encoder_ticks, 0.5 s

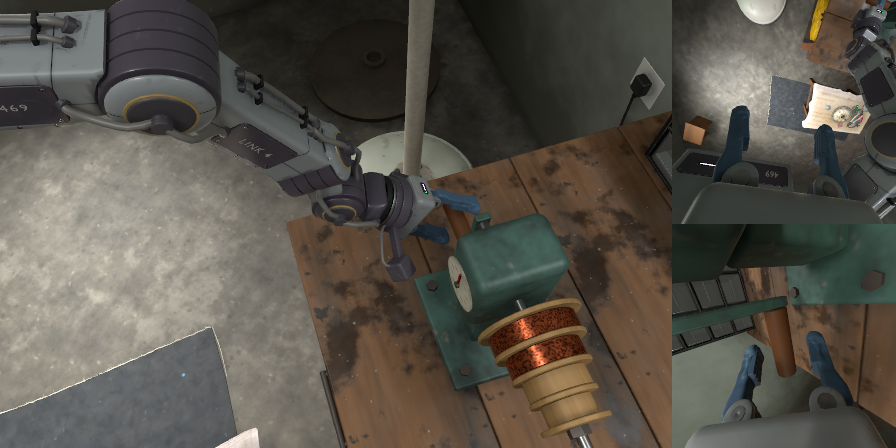R joints 89 9 7 69 7 35 78, 557 -287 88, 79 -16 -59, -61 -9 -79, 49. L joints 155 -14 65 78 58 -69 8, 306 -60 477, 0 0 -100, 0 -100 0, 72. Torso joints 602. Camera 367 -598 759, 6 47 -88, 96 -27 -8
3056,2151,2131,2834,2132,2441,2931,49,3807,1892,2788,2939,2707,1260,2144,72,602

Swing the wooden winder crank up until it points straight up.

2975,2152,2189,2703,2183,2431,2975,46,3806,1893,2789,2939,2707,1260,2144,72,602
